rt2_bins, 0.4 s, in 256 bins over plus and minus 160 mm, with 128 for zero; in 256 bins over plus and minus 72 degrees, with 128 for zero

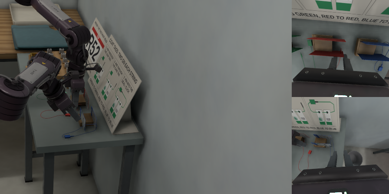R 496 -143 116, 56 10 -82, 18 -98 0, 21. L 535 69 40, 0 0 -100, 1 -100 0, 18. Base. Camera 196 -1566 1050, 31 81 -50, 95 -30 12

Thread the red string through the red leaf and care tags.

0 128 128 128 128 128 128 206 127 128 132 128 128 128 220 128 128 128
